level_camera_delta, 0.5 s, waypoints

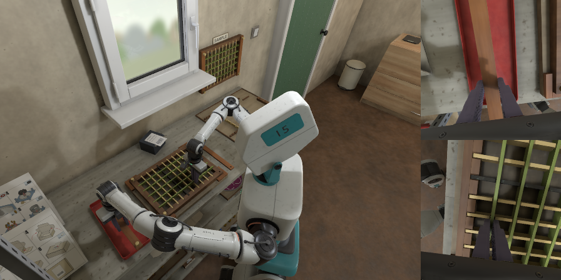R -55 1094 820, 0 100 0, -71 0 70, 5. L -359 1036 527, 0 100 0, 71 0 71, 29. Base. Camera 1147, 2 69 72, 100 -2 0

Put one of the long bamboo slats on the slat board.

R526456525500511500495 L500500500500500500471 B500500500
